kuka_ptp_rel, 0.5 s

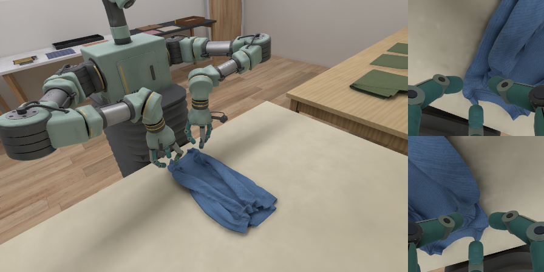R joints 97 33 -103 132 113 -87 -85, 355 -92 73, 0 12 -99, -88 -48 -6, 33, tips 0 -24 146, 21 12 147, -22 12 147. L joints 95 28 -101 130 111 -87 -82, 352 56 67, 0 -13 -99, 87 -50 6, 33, tips 0 24 147, 21 -12 147, -21 -12 147. Torso joints 282. Base. Camera 899 -369 601, -62 51 -59, 68 73 -8

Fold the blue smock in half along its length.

R: PTP_REL {A1 -0.68, A2 -0.57, A3 -0.16, A4 0.04, A5 -0.86, A6 0.30, A7 0.28}
L: PTP_REL {A1 -0.32, A2 -0.26, A3 -0.16, A4 -0.02, A5 -0.50, A6 0.08, A7 0.28}
L: GRIP(33.7)
